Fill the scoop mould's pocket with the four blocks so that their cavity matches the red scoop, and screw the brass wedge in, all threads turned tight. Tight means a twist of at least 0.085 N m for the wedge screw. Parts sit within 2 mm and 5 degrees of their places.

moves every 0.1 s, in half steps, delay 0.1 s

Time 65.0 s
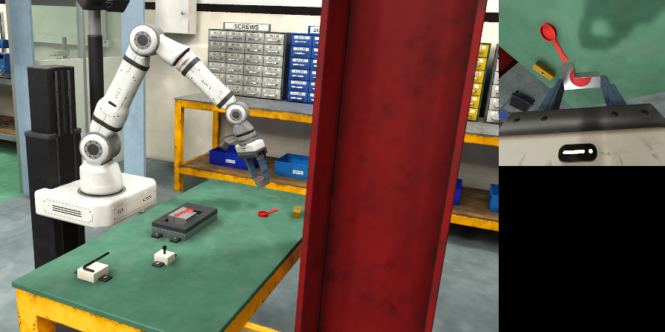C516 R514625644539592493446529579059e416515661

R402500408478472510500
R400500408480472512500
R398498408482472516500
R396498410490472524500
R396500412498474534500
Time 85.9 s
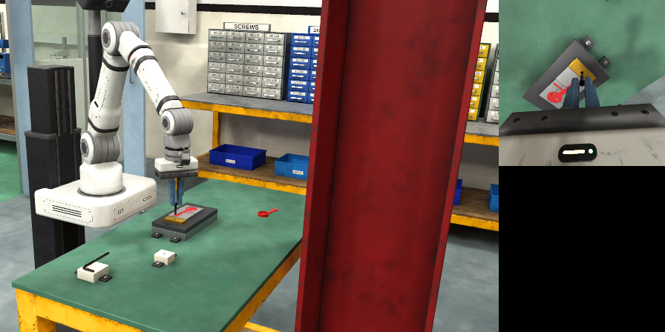C516 R453626577499600500411499455009e403515637

R500512500
R500512498
R500512500
R500510500
R500510500
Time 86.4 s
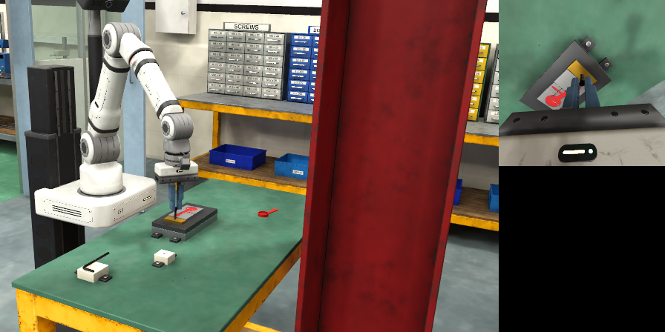C516 R454629577499600500411499455009e404516636

R498510500
R500512500
R500512500
R500512500
R498512500
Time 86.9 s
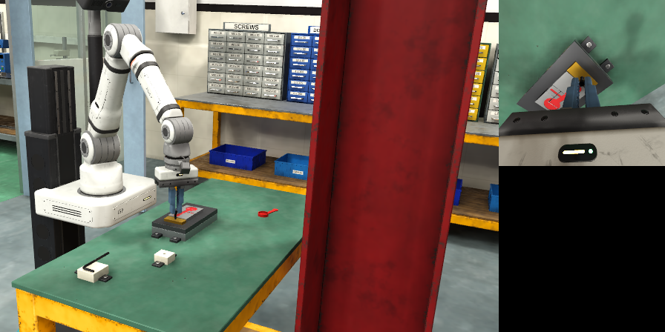C516 R454632577499600500411499455009e405517635

R498512500
R500512500
R500512500
R500508500
R500504500
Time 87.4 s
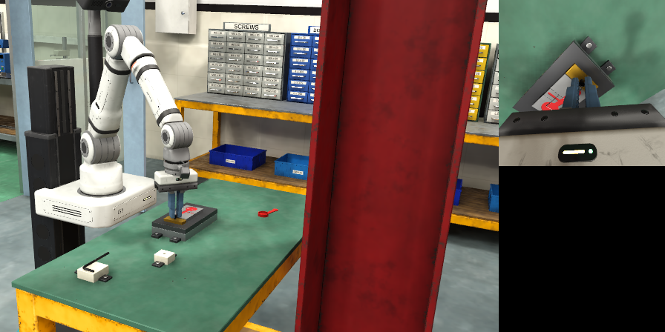C516 R453635577499600500411499455009e406518633

hold
hold
R500500500500546500500
R500500500498592500500
R500500500498618500500
R502500500498620500500
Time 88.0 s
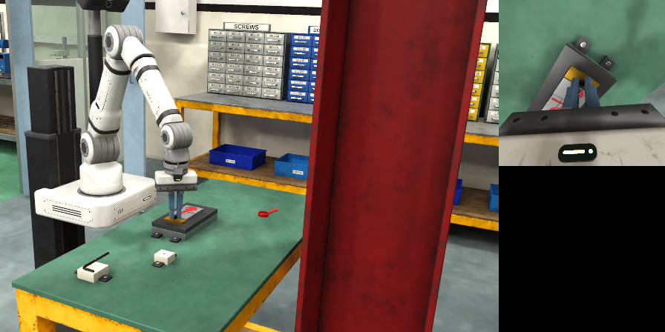C516 R453635577499600500401499483009e406518633

R502500500500620500500
R504500500498620500500
R504500500498620500500
R504500500498620498500
R506500500498620498500
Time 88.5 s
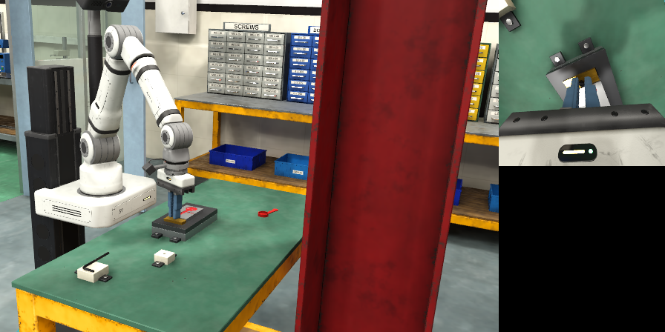C516 R453635577498600500435499576009e406518633

R506500498498620498500
R506500498498620498500
R506500496498620498500
R506500496498620498500
R506500494496620500500
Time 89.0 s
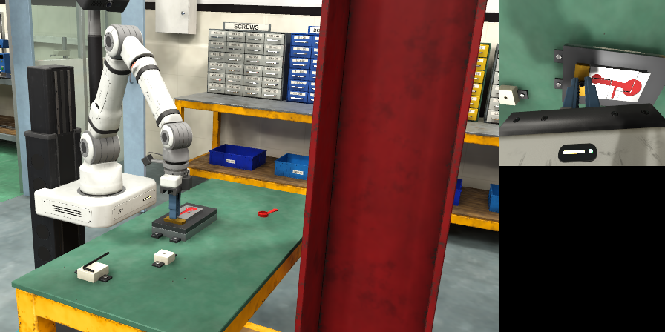C516 R453635578498600500532500595009e406518633

R506500494496620500500
R504500494496620498500
R504500494496620498500
R504500492496620498500
R502500492496620500500
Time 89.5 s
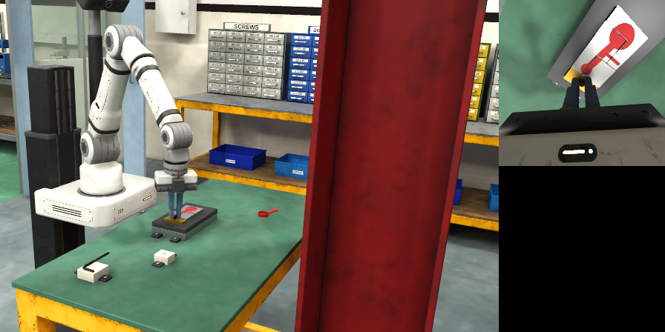C516 R453635578499600500598501521009e406518633

R502500492496620500500
R502500492496620500500
R500500494496620500500
R500500494496620500500
R500500494498620500500
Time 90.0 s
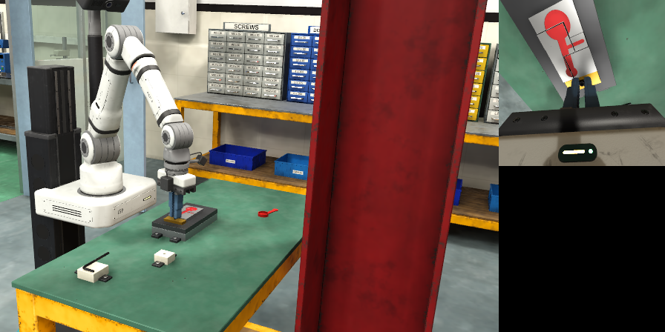C516 R453635578499600500568501426008e406518633

R500500494498620500500
R500502496496620500500
R500500496496620500500
R500500496498612500500
R500500496498574500500
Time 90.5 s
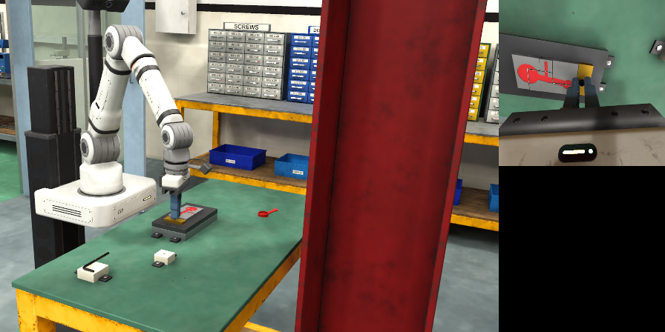C516 R453635578499600500471500404008e406518633

R500500498498532500500
hold
hold
R500500498500500500510
R500500498500500500508
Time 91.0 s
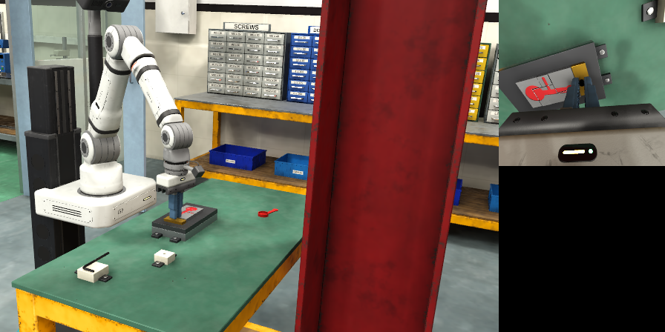C516 R453635578499600500442499419008e406518633

hold
hold
R500500500500492500500
R500500500500452500500
R500500500500406500500
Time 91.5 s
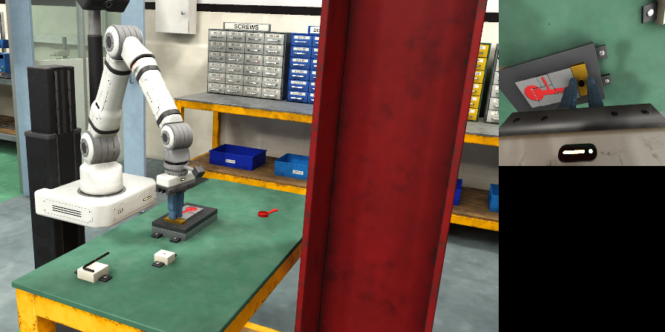C516 R453635577499600500445499417016e406518633

R500500500500378500500
R500500500502374500500
R500500500502374500500
R498500500502374500500
R498500500502374500500
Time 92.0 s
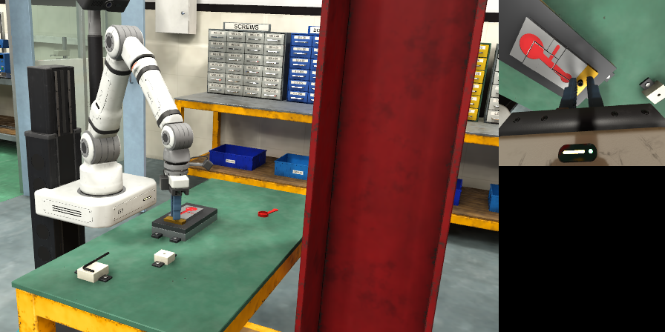C516 R453636577499600500543500410016e407518633

R500500500502374500500
R500500500502372500500
R500500500500372500500
R500498500500374500500
R500498500502374500500
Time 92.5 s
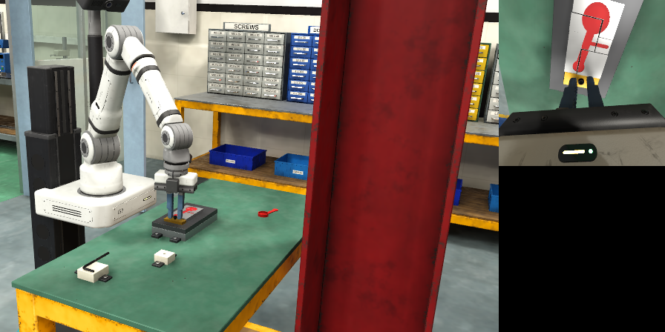C516 R453636577499600499600501497016e406518633

R500500500502374500500
R500500500502374500500
R500500500502374500500
R500500500502372500500
R500500500500372500500
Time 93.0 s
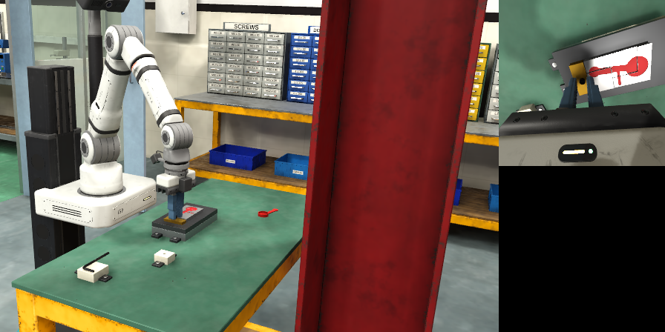C516 R453636577499600500549501587016e406518633

R500500502500374500500
R500498502502374500500
R500500500502374500500
R500500498502374500500
R498500500500374500500
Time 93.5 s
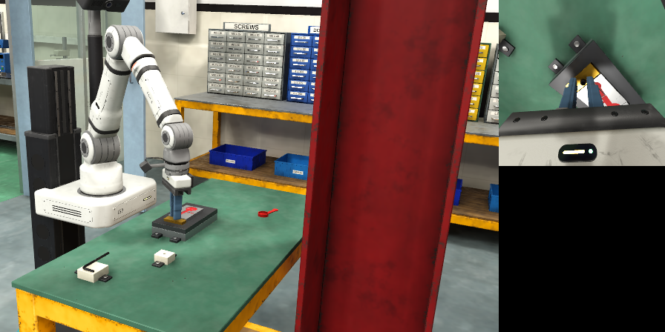C516 R453636577499600500445500584016e406518633

R500500500500372500500
R500500500502380500500
R500500500502422500500
R500500500500468500484
hold
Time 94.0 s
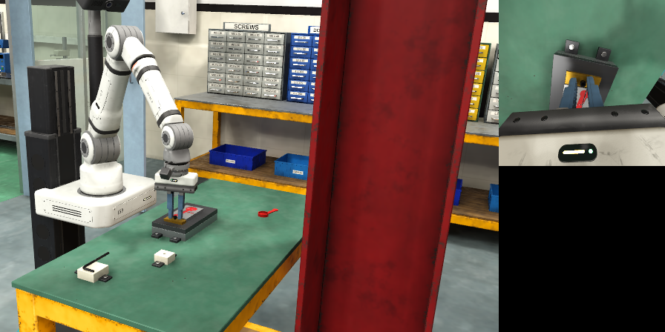C516 R453636577499600500401499510016e407518633

R500498500
hold
hold
hold
R502498498500508498500
R502498498500548498500
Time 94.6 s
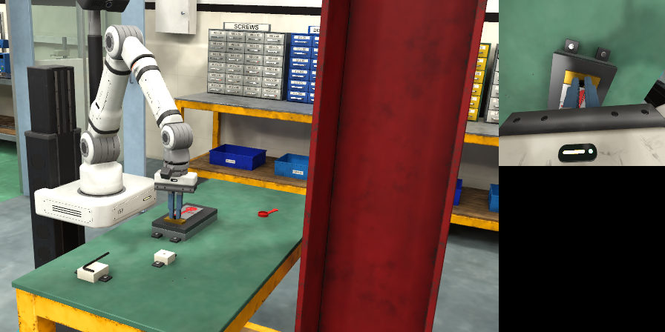C516 R453636577498600500400498510008e406518633

R502498498498594500500
R502498498498622500500
R502498498498628500500
R504498498498628498500
R504498498498628500500
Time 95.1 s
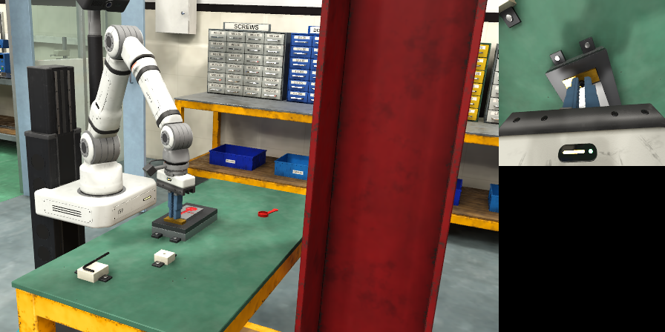C516 R453636578498600500433499574008e406518633

R504498498496628500500
R504498496496630500500
R504498496496630498500
R504498496498628498500
R504498496496628498500
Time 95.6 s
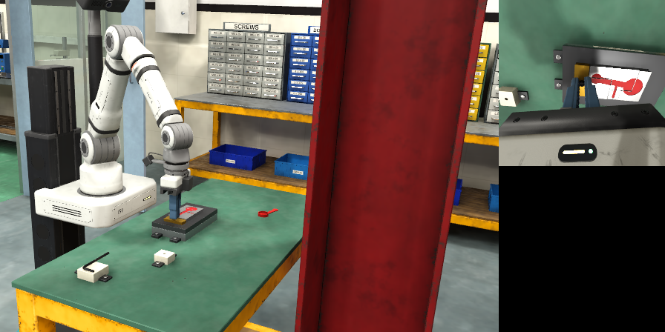C516 R453636578498600500535500594008e407518633

R504498494496628500500
R504498494496628500500
R504498494498628498500
R502498494496630498500
R502498494496630500500
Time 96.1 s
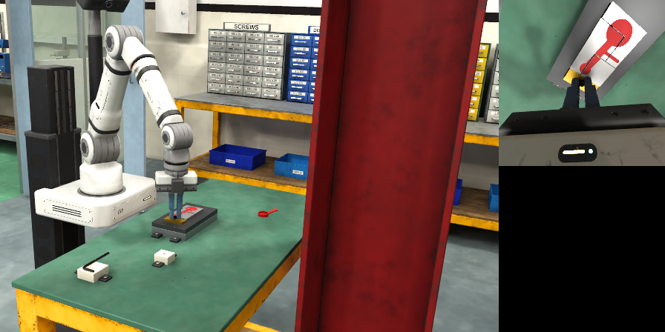C516 R453636578498600501599502513008e407518633

R502498494496628500500
R502498494496628500500
R500498494496628500500
R500498494496630500500
R500498494496630500500
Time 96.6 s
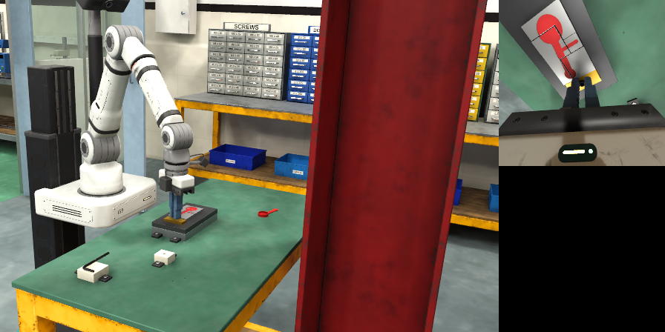C516 R453636578499600500557501418008e407518633

R500498496496628500500
R500498496498628500500
R500498496498620500500
R500498496498580500500
R500498498498534500500
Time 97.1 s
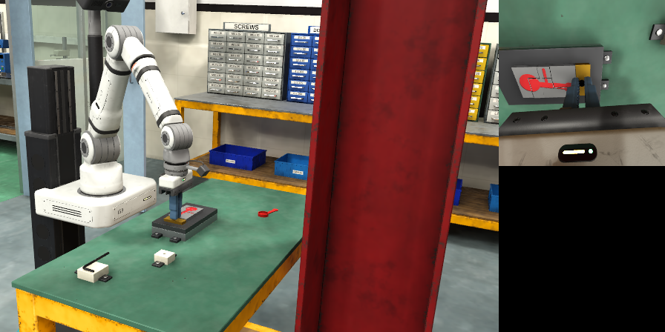C516 R453636578499600500455500411008e407518633

R500498498498508500500
hold
hold
R500498498500500500510
R500498498500500500508
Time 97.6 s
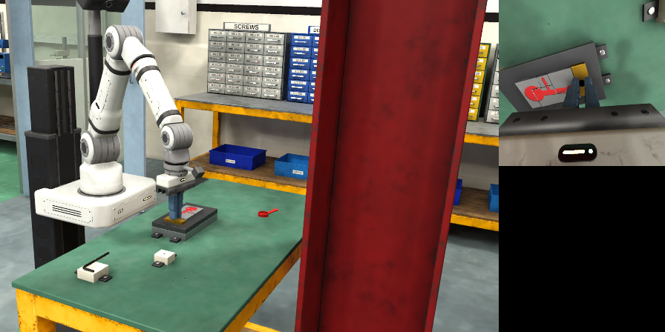C516 R453636578499600500442499419008e406518633

hold
hold
R500500500498492500500
R500500500500452500500
R500498500500406500500
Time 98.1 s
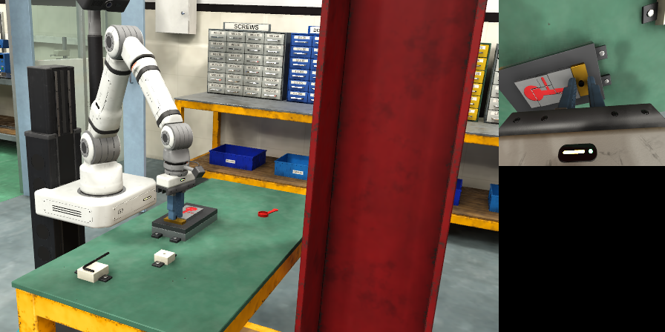C516 R453636577499600499445499416018e406518633

R500498500502380500500
R500498500502374500500
R500500500502374500500
R498500500500374500500
R498500500500374500500
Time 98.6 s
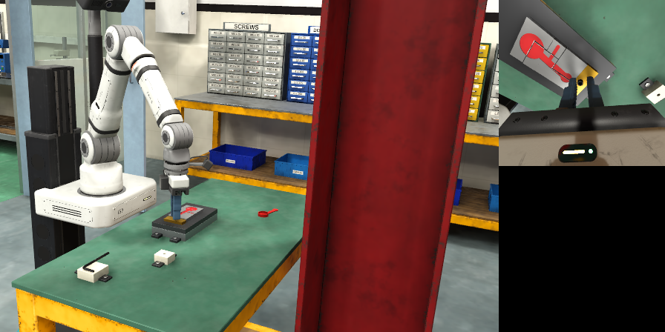C516 R453636577499600500543500410016e406518633

R500498500502374500500
R500500500502374500500
R500500500502372500500
R500500500502372500500
R500500500502374500500
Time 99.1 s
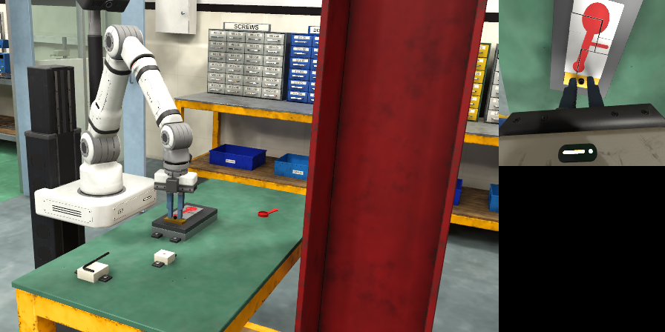C516 R453635577499600500600501497016e406518633

R500500500500374500500
R500500502500374500500
R500498500502374500500
R500500500502374500500
R500500500502374500500
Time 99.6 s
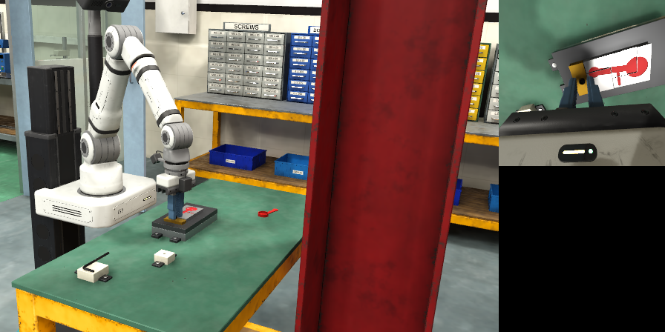C516 R453635577499600500549501587016e406518633

R500500502500372500500
R500498500500372500500
R500498500500374500500
R500500500502374500500
R500500500502374500500
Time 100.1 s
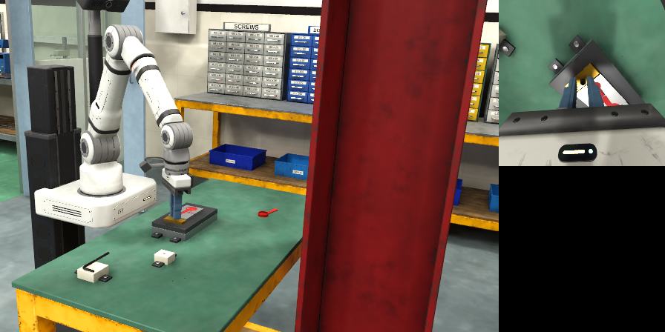C516 R453635577499600499446500584016e406518633

R498500498502374500500
R500500500500382500500
R500500500500422500500
R500500500500466500484
hold
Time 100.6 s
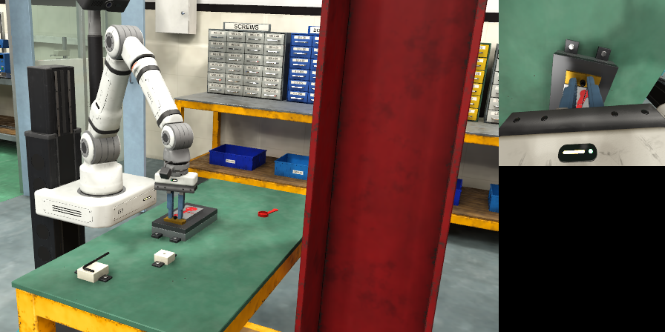C516 R453636577499600500401499511016e406518633

hold
hold
R502500500500508500500
R502500500500548500500
R502500500498594500500
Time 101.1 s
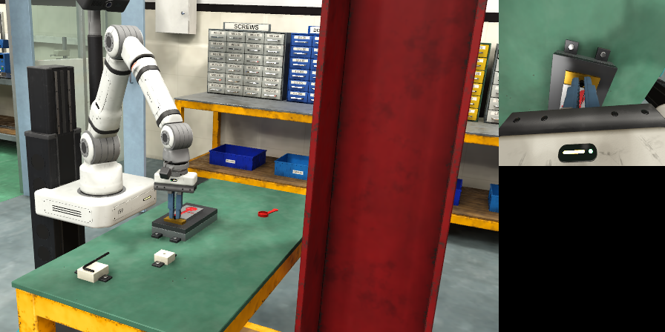C516 R453636577499600500401499514008e406518633

R502500500498622500500
R504500500498628500500
R504500500498628498500
R504500500498628498500
R506500498498628498500
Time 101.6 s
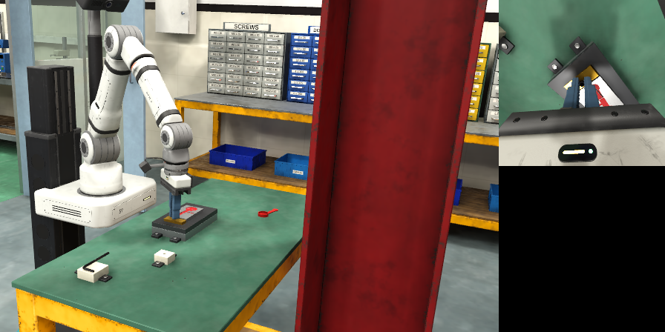C516 R453636578498600500460500592008e406518633

R506500498498630498500
R506500496498630500500
R506500496498628500500
R506500494496628498500
R506500494496628498500
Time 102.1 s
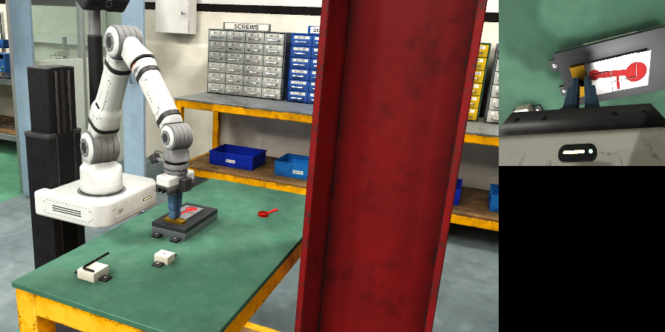C516 R453636578498600501563501578008e407518633

R504500494496628498500
R504500492496628500500
R504500492496630500500
R502500492496630500500
R502500492496628500500
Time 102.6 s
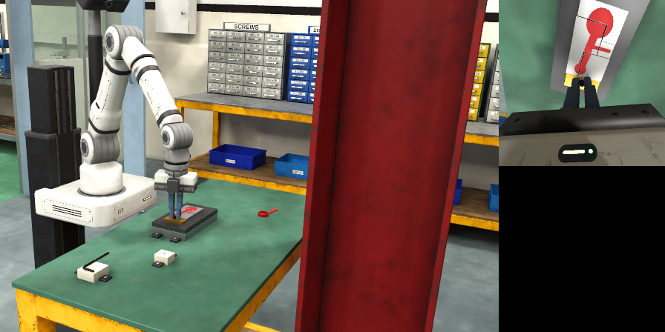C516 R453636578499600501598502480008e407518633

R500500492496628500500
R500500492496628500500
R500500494496630500500
R498500494496630502500
R498500494496628502500
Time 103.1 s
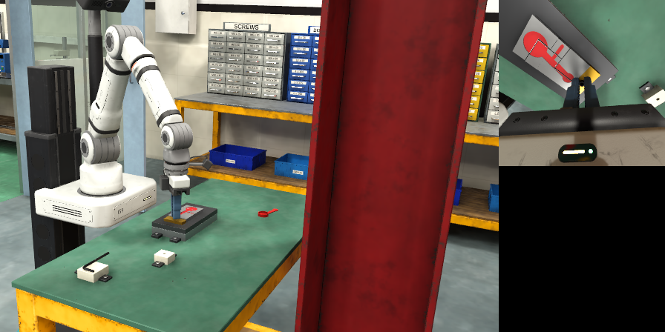C516 R454636578499600500527501404008e406518633

R498500496498628502500
R498500496498620500500
R498500498498580500500
R498500498498536500500
hold
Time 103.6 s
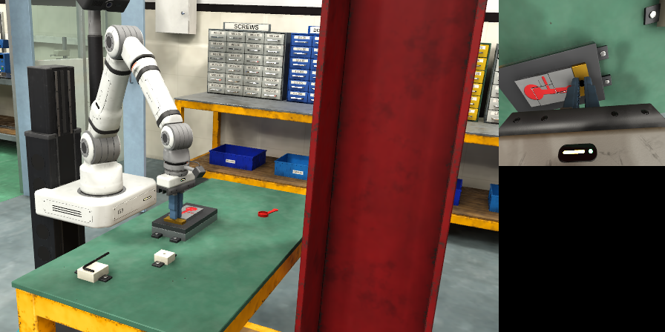C516 R453636578499600500443500418008e406518633

hold
R498500498500500500510
R498500498500500500508
hold
hold
R500498500498492502500
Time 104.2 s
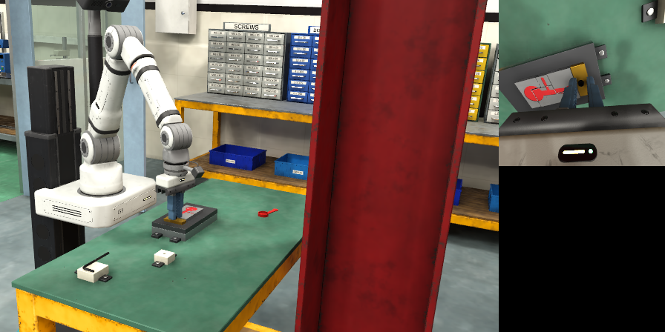C516 R453636577499600500442500419016e406518633

R500498500500452500500
R500498502500408500500
R500498500502380500500
R500498500502374500500
R500500500502374500500
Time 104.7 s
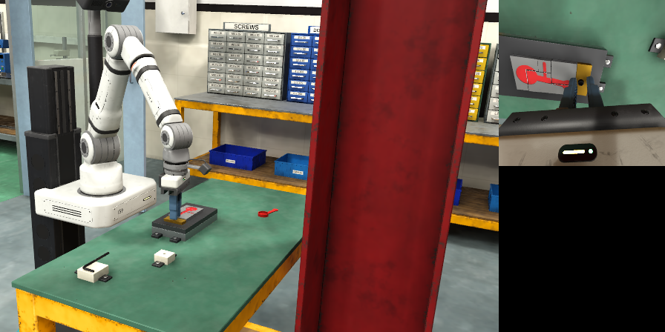C516 R453635577499600499490499400016e406518633

R500500500500374500500
R500500500500372500500
R500500500502372500500
R500500500502374500500
R500500500502374500500
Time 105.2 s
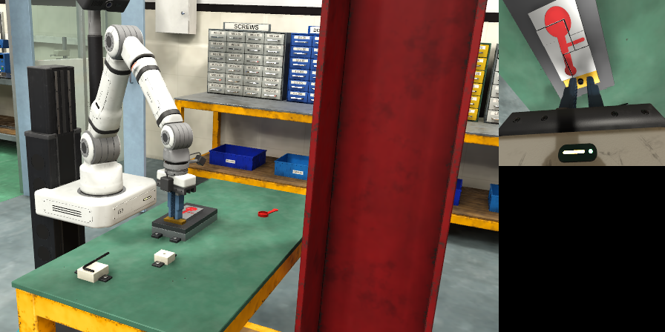C516 R453636577499600499584501446016e406518633

R500500500502374500500
R500500500502374500500
R500500500500374500500
R500498500500374500500
R500498500502374500500
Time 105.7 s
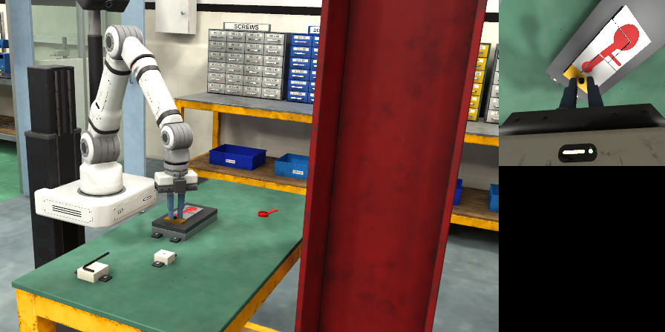C516 R453636577499600500587501549016e406518633

R500500500502372500500
R500500500502372500500
R500500500500374500500
R500500500500374500500
R498500500500374500500
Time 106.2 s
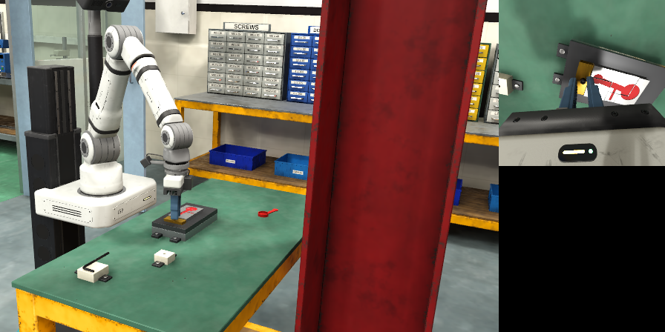C516 R453635577499600500497500600016e406518633

R500498500502374500500
R500498500502374500500
R500500500502372500500
R498500500500380500500
R500500500500422500500
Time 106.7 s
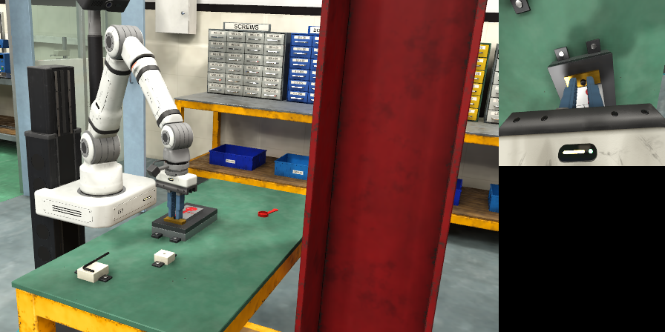C516 R453635577499600500410499543016e406518633

R500500500500468500484
hold
hold
hold
hold
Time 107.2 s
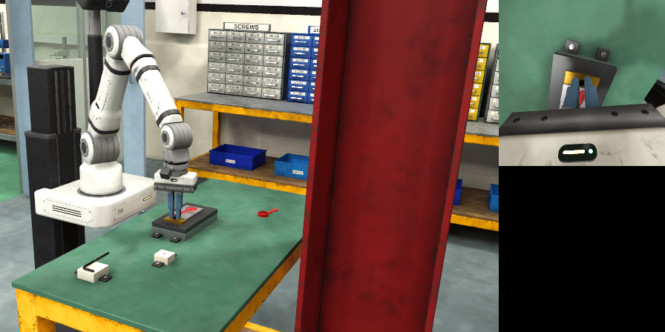C516 R453636577499600500400499510008e406518633

hold
R502500500500508500500
R502500500500548500500
R502500500498594500500
R502500500498622500500
R504500500498626500500
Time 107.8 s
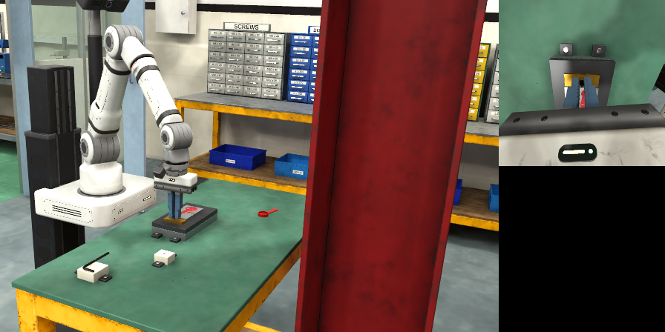C516 R453636577498600500408499539008e406518633

R504500500498628498500
R504500500498628498500
R506500498498628498500
R506500498498628498500
R506500496498630500500
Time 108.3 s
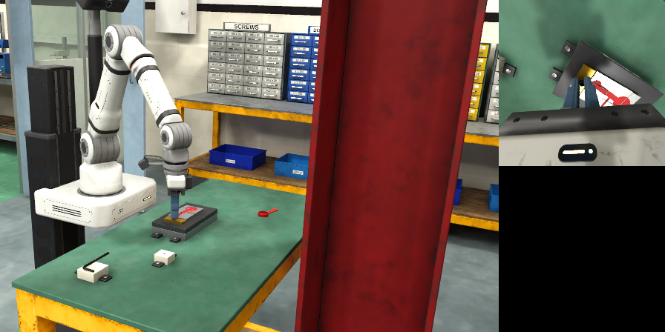C516 R453636578498600500491500600008e406518633

R506500496496630500500
R506500494496628498500
R506500494496628498500
R504500494496628498500
R504500492496628500500
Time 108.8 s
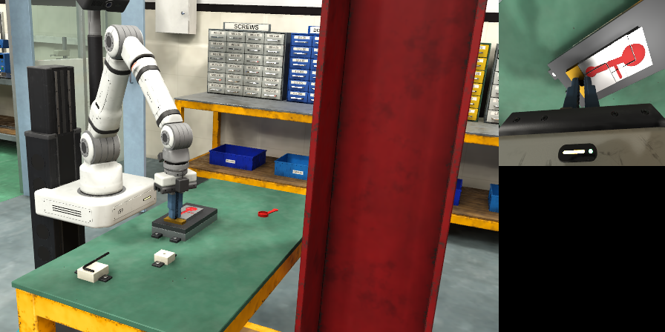C516 R453636578498600501585501553008e406518633

R504500492496628500500
R502500492496628500500
R502500492496630500500
R500500492496630500500
R500500492496628500500
